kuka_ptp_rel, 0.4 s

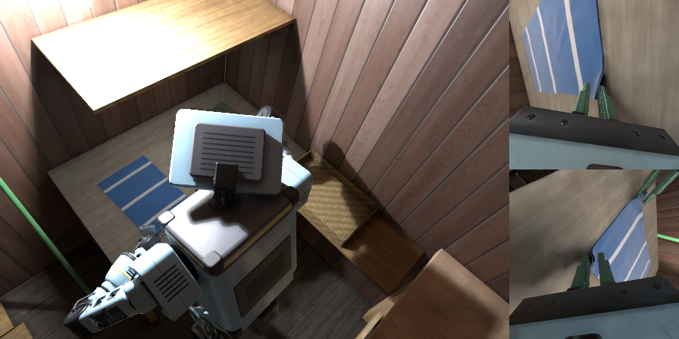R joints 101 43 -138 119 -2 -16 -17, 363 -113 32, 24 63 -74, 27 69 68, 16. L joints 46 46 -79 128 4 -65 -29, 364 117 30, 57 -28 -77, -70 33 -64, 16. Torso joints 481. Base. Camera -294 366 1446, 35 -47 -81, -70 -70 11

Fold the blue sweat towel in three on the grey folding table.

R: PTP_REL {A1 0.33, A2 0.94, A3 -0.40, A4 0.37, A5 -0.26, A6 0.44, A7 -0.31}
L: PTP_REL {A1 -0.51, A2 0.62, A3 -0.10, A4 0.94, A5 -0.59, A6 -0.25, A7 0.27}
